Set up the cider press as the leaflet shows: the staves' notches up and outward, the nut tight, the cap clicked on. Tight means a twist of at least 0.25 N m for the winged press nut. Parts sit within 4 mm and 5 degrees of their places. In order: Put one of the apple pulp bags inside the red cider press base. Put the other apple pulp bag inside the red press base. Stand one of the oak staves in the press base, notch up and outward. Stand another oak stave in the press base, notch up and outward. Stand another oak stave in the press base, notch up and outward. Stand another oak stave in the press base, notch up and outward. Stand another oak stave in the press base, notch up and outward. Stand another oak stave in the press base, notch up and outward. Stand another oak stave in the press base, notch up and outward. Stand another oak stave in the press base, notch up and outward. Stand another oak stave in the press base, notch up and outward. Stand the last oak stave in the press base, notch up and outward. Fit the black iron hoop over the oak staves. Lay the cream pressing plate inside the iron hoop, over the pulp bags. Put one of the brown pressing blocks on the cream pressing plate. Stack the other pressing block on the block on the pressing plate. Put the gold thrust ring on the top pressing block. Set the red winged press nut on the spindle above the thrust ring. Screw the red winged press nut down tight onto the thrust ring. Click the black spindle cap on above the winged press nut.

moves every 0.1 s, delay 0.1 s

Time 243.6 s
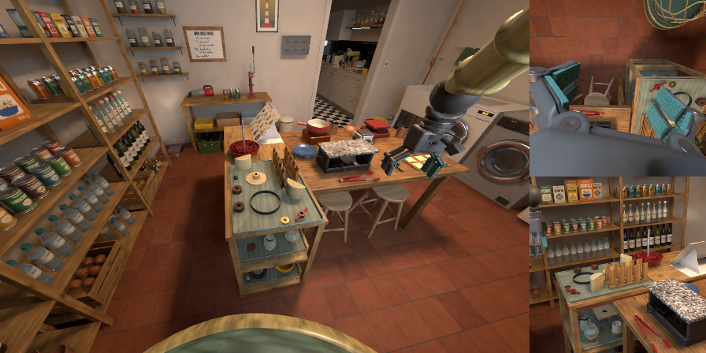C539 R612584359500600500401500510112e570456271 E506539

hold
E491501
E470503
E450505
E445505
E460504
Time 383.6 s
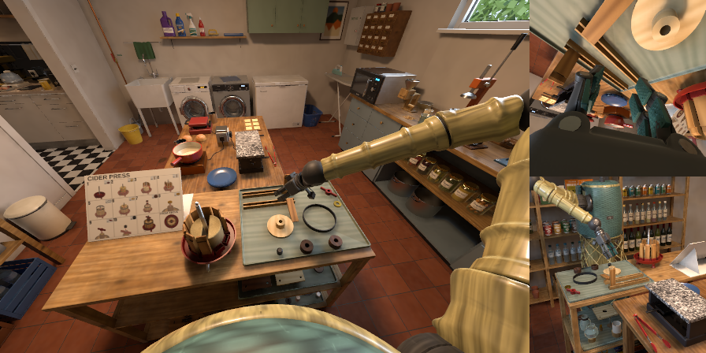C540 R523644391465582546421501438054e639534329 E492540

R517520508510524506500
R518522508512525505500
R518522507512524504500
R513521506510520503500
R507520503506512502500
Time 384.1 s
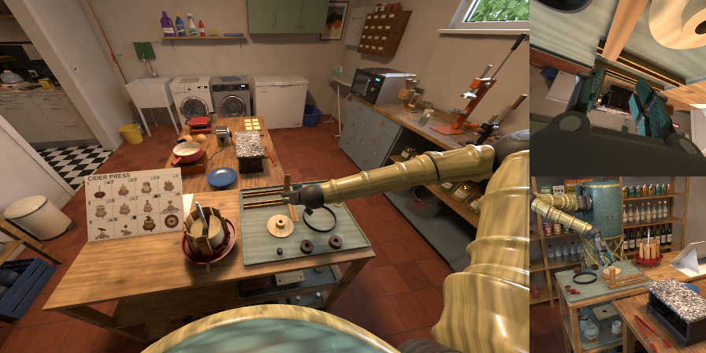C540 R532655395484568572403500477054e644559333 E492540

R502517500
R500510500501501499500
R500504499
R499502499
hold
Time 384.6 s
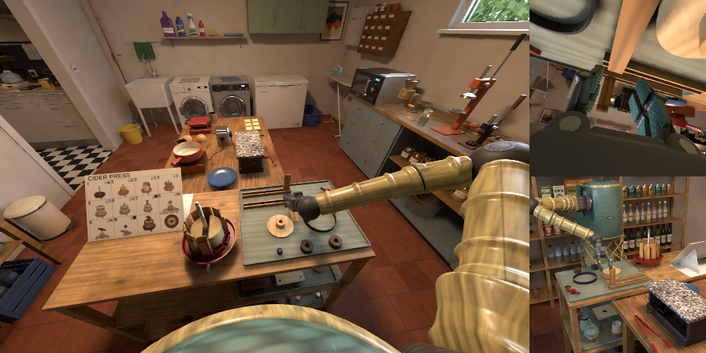C540 R534661395489565575401501485054e643563335 E492540

R500501500
R500501500
hold
hold
R501505500497500500500
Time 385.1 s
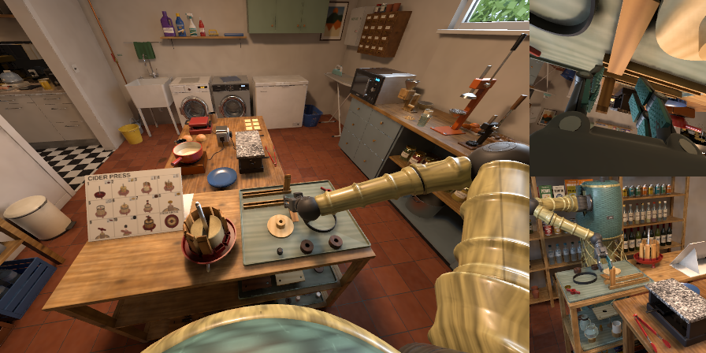C540 R534662395489565575401501484054e643563335 E492540

R502510501494500500500
R503515502492500499500
R504519501492501498500
R503518500494501499500
R501515500
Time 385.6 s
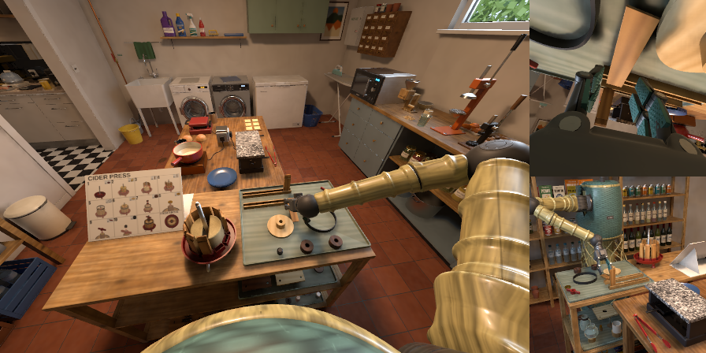C540 R535669396490573567401501485054e641563337 E492540

R500513500
R499511499
R499506499
R500501500
hold
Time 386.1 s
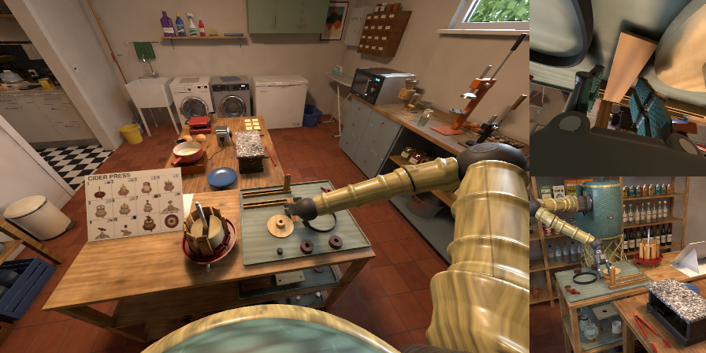C540 R535675396490574566401500485054e640566338 E492540

R500499500500500500460
R499500500500500500460
R499500500500500500460
R500500500500500500467
hold
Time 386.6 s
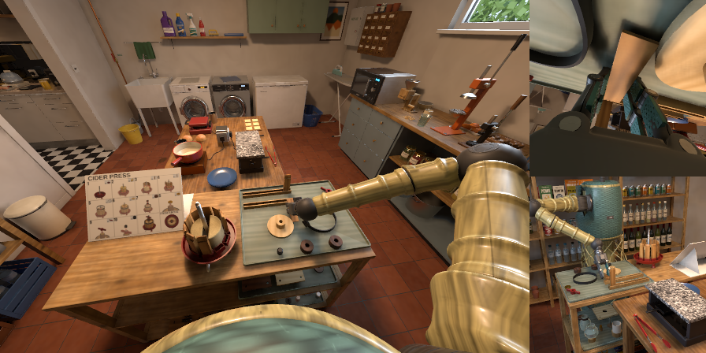C540 R536675396490574566401500485033e640566338 E492540

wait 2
R499492500
R499484500499500499500
R499477499494500499500
R498474498488500498500
R492480498481500497500
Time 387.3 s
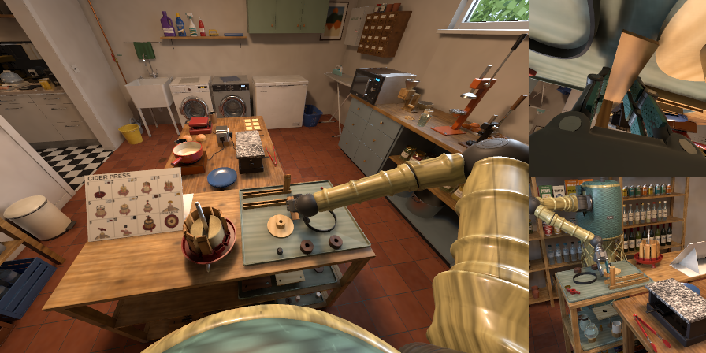C540 R536667396491578562401500485033e640556337 E492540

R485490497477500496500
R481495496475500495500e469476518
R477498494474500496500e468487520
R475500494473500496500e464492523
R473501494472500496500e460499525
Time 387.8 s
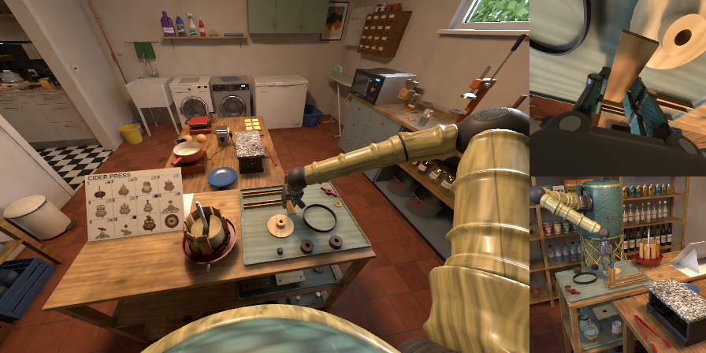C540 R527663394497597523401501485033e623545346 E492540

R469502493470500495500e456510528
R467502492467500495500e452519530
R464502491463500495500e447529531
R462502490461500495500e441538531
R460502490461500494500e436544528
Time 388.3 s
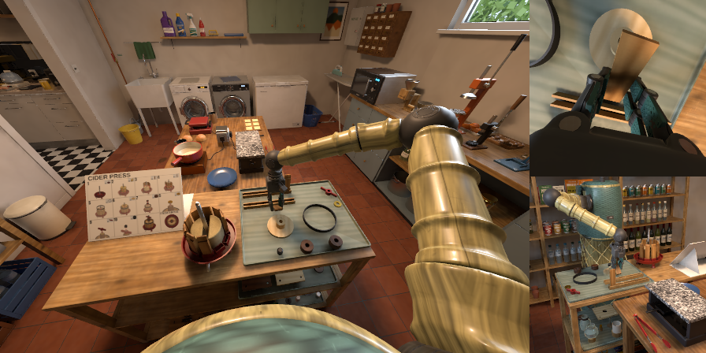C540 R510664389507592462401501485033e596556362 E492540

R461501490461500494500e435550523
R465501491465500495500e439548517
R471501493470500496500e448543511
R481505494480500497500e465534505
R490510496489500498500
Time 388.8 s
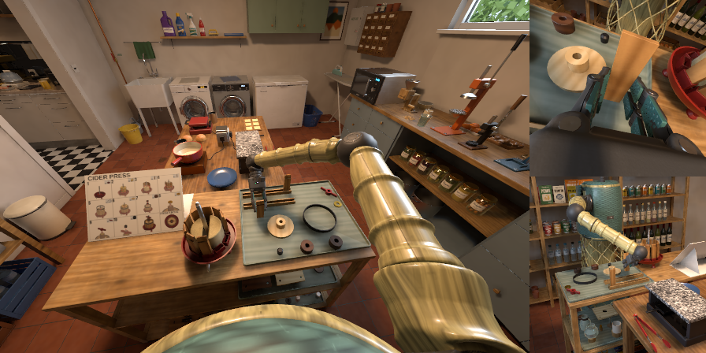C540 R492664385514552415401500484033e568578370 E492540

R496508498
R498505499
R499503499
hold
R500501500
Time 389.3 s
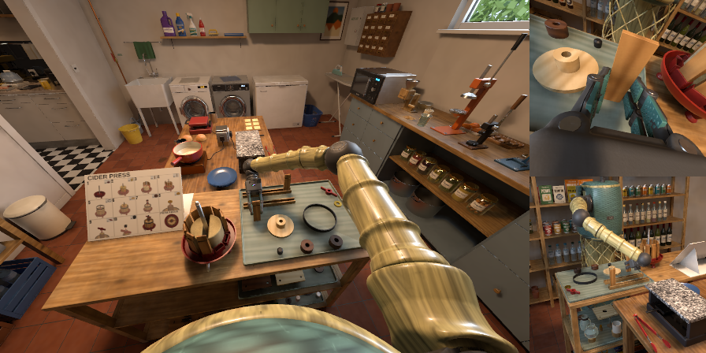C540 R490666385514546412401500484033e565582370 E492540

R500501500
hold
hold
R500500500
R500501500
R500502500501500500500
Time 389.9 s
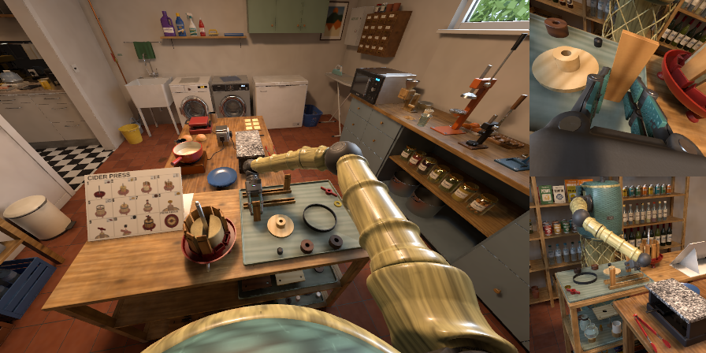C540 R490667385514546413401500484033e565582370 E492540

R500503500502500500500
R500503500
R500503499
R499503500
R500500500
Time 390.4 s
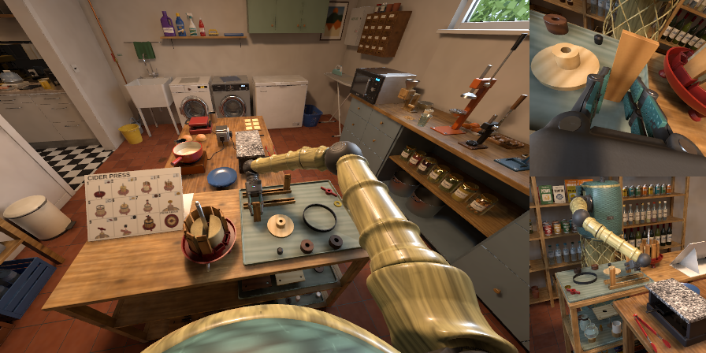C540 R490668385514548413401500484033e564582370 E492540

hold
hold
hold
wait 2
R499500499500500500518
hold
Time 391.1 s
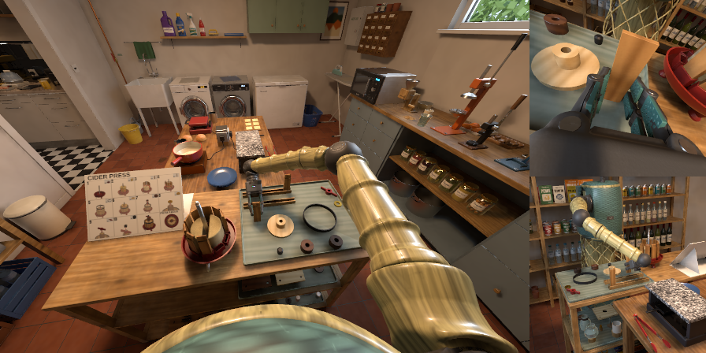C540 R490668385514548413401500484034e565582370 E492540

hold
hold
hold
hold
R500493500
R500484500
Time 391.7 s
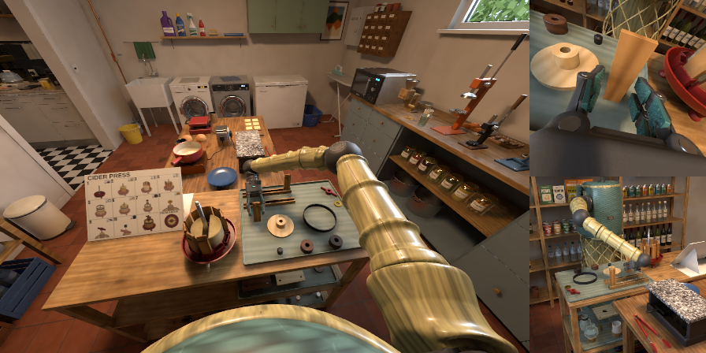C540 R490667385514548413401500484051e565581370 E492540

R500473500
R500463500e509478499
R500452500e512473498
R500445500501502500500e516466496
R499446499507510501500e529460493
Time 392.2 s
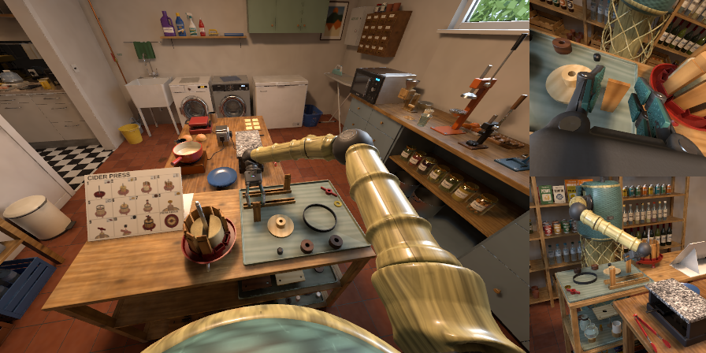C540 R490646385513549414401501485051e571567369 E492540

R499454498513519501500e545456487
R501474498519528499500e557457480
R501491498524536496476e560457475
R500500498525539493500e552454472
R500501499525540490500
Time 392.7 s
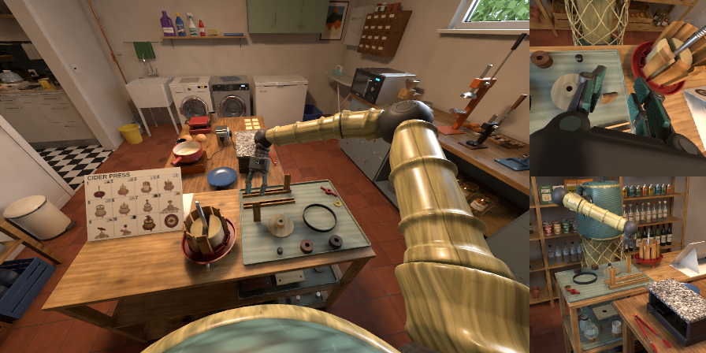C540 R490634383477578441408502539029e597543358 E492540

R500501499522537487500e515441473
R500500498519535485500
R501501498516533484500e471433477
R501500498513530483500
R502501498510528483500
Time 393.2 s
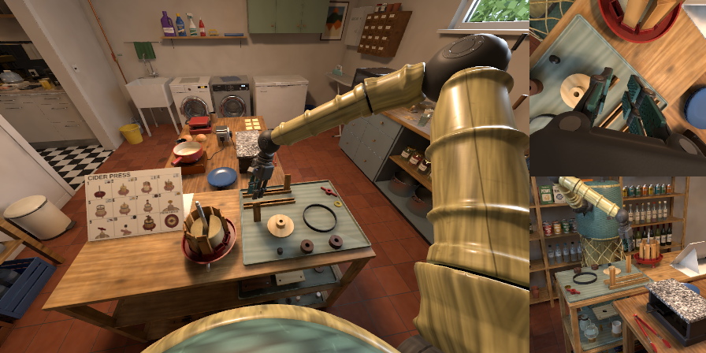C540 R491634382480597487451501587027e589508345 E492540

R502501498508526483500e432448480
R501503498506522484500
R501509499503514490500
R501514499501506495500
R501511500
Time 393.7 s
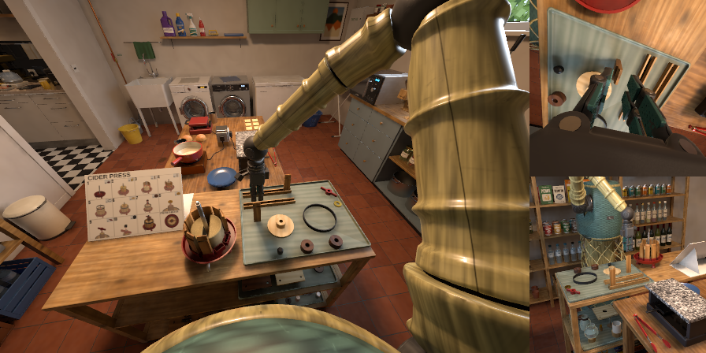C540 R492638382500600500483500598027e562492339 E492540

R500505500
R499502499
hold
R500502500
hold
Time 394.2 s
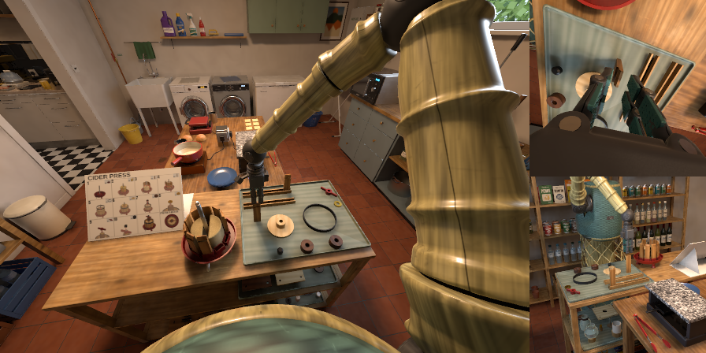C540 R492640382501600500483500598027e560493340 E492540

hold
hold
R500505500500501500500
R501511501500501501500
R501516501500501501500e498509507
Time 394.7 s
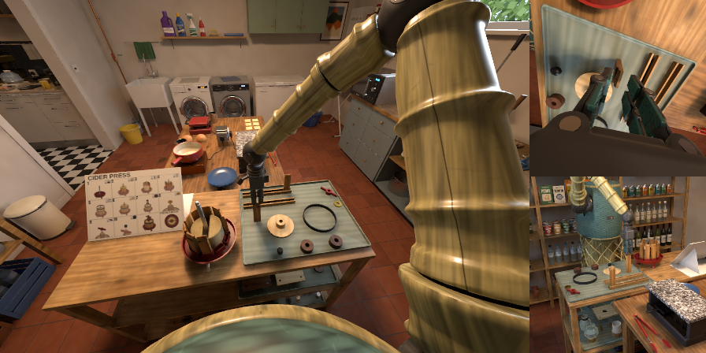C540 R492643382500600500483500599027e559494341 E492540

R502519500e495510508
R501517500500501500500e493508506
R500512500e495505504
Re497503502
R500501499
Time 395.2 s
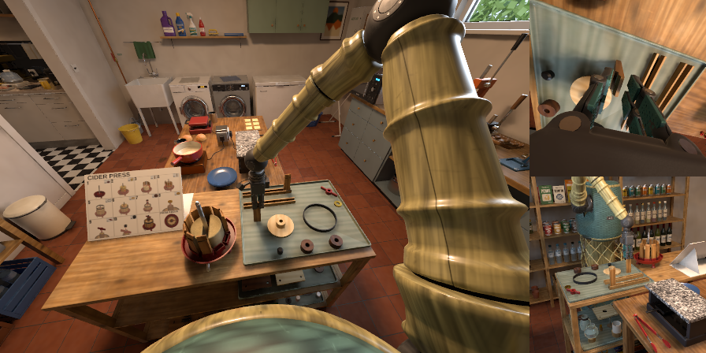C540 R493650382500600500485500599027e557498344 E492540

hold
R499500500500500500473
hold
R500500500
hold
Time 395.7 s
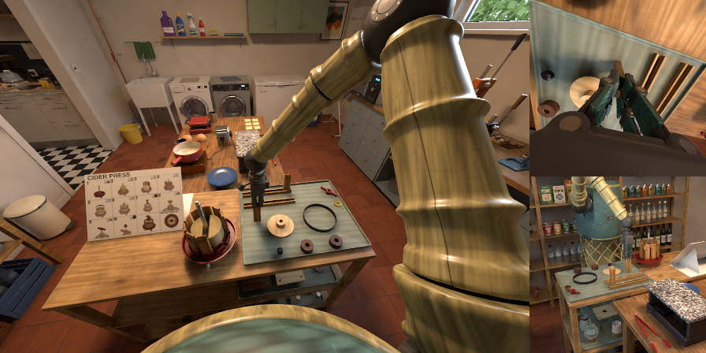C540 R492650382500600500485500599008e557498344 E492540

hold
hold
R500493500
R500486499
R499476498500498500500e512489491
R497470496500495500500e516487489
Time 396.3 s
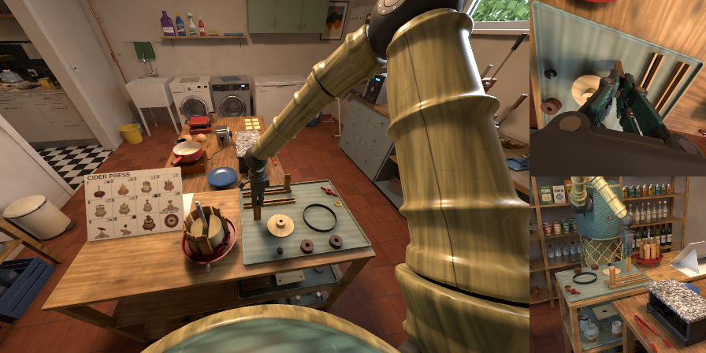C540 R492644382500600500483500599008e559495341 E492540

R491475486500492500500e508487489
R482484474500490500500e496488490
R474487463500488499500e487486489
R469486455500486499500e484486488
R469485451500484500500
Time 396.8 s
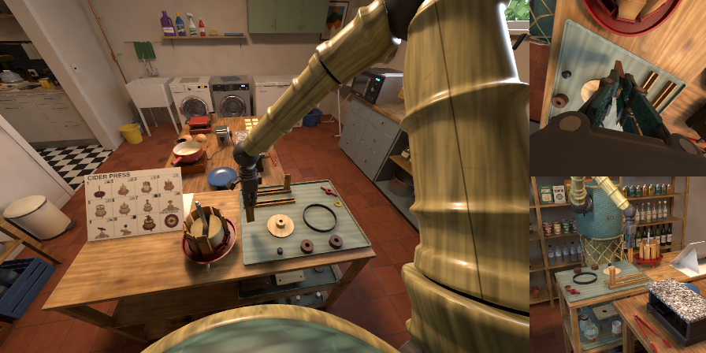C540 R482634366500600501464499593008e556487334 E492540

R469486450499484501500
R468486451499485500500e483489489
R468487452499485500500e483492490
R470488459499486500500e484494492
R473490468499488500500e486498496
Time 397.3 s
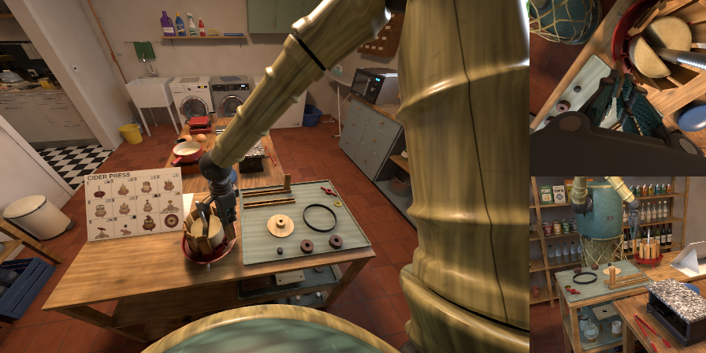C540 R465626340501600501438500579008e545480327 E492540

R475495487499490501500e488505504
R477501504499492501500e490511511
R485509508e491512512
R495513505500499500500e491509508
R500510500e494504503
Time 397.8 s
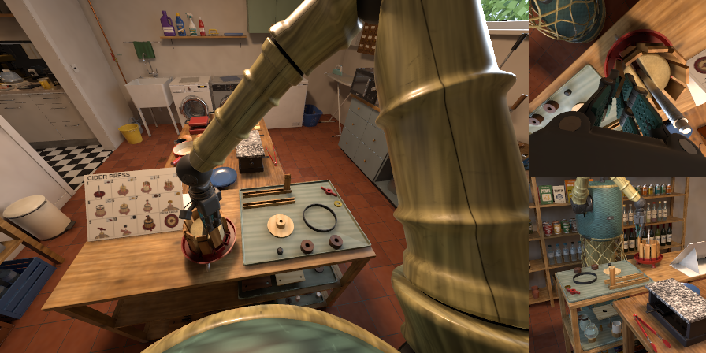C540 R456628338501600499430501571008e539485331 E492540

R500504499e497501500
Re498500500
R500501501
hold
R500501500
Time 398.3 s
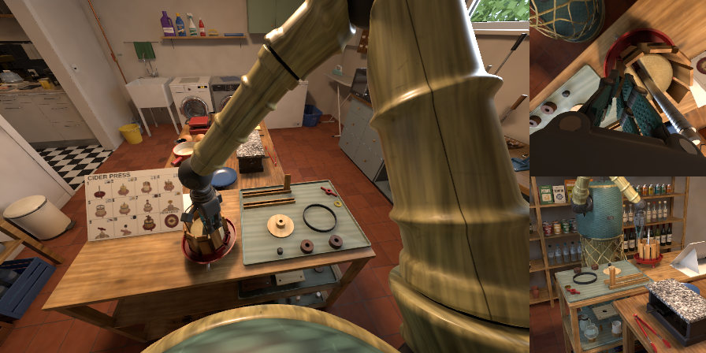C540 R456630339500600500430500571008e538485331 E492540

hold
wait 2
R499501500
R499503500
R499504500
R499504500
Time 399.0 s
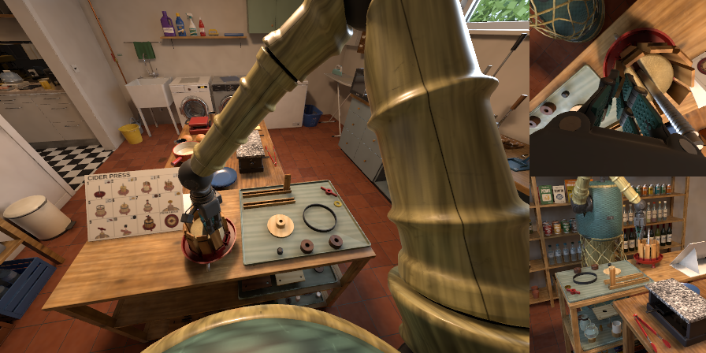C540 R455631339500600500430500571008e537486332 E492540

R500505500
R500505500
R500505500
R500506500
R500506500
